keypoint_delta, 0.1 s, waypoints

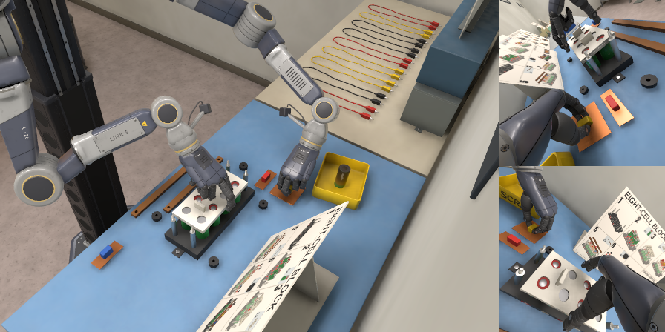R -53 792 643, -1 100 -2, 82 0 -57, 96, tips 15 -13 123, 24 106 124, 6 106 125, -10 40 66, -21 39 60. L 153 865 733, 0 100 0, 57 0 82, 9, tips 15 -34 124, 23 -58 125, 6 -58 125, -10 -41 58, -21 -40 53. Base. Camera 889, 4 73 68, 100 -5 0

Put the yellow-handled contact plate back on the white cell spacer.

R500500499499500502500502502t501504501i500493501m500496500r500500499l500500500 L500500500495500493505500507t502479492i499509497m499510495r499499499l500499499 B500499500
